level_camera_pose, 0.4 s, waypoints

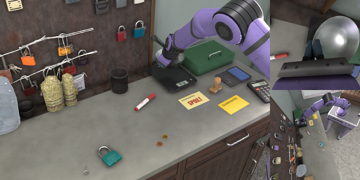R 138 767 1149, -20 85 49, 58 -30 76, 8. Camera 876, 1 63 78, 100 -1 0
R534692537480585549558470576008

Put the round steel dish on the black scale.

R535704539480584550558470575001
